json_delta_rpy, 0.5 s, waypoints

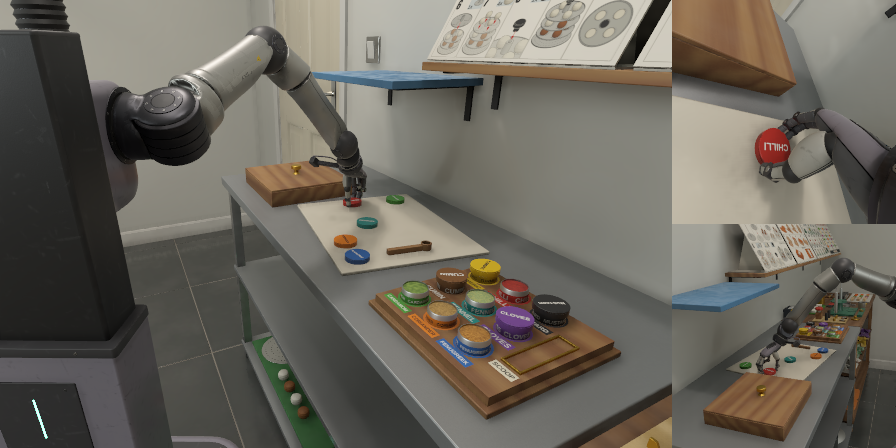R 517 -465 24, 0 0 -100, 92 -40 0, 46, tips 12 10 105, 20 69 105, 5 68 105, -9 34 52. Base. Camera -619 -427 416, 92 1 -38, 1 -100 0

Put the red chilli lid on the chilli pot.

{"arm": {"position": {"x": -73.2, "y": -38.0, "z": 32.9}, "rotation": {"roll": 0.0, "pitch": 0.0, "yaw": -4.4}, "grip": 0.39, "thumb": {"thumb_x": 1.4, "thumb_y": 13.1, "thumb_z": -1.1}, "index": {"index_x": -0.9, "index_y": -6.6, "index_z": 0.1}, "middle": {"middle_x": 0.0, "middle_y": -6.8, "middle_z": -0.8}, "ring": {"ring_x": 0.0, "ring_y": 1.0, "ring_z": -3.8}}}
